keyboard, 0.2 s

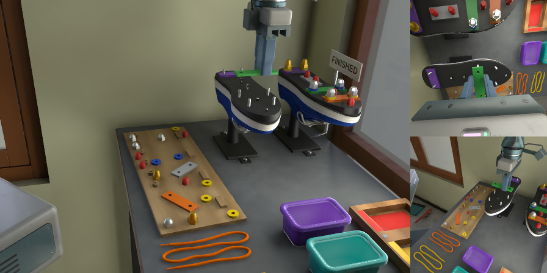R 125 238 806, 0 100 0, 26 0 -97, 23. Base. Camera 1229, 1 44 90, 100 -3 0

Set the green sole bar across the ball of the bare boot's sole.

> f1 x23
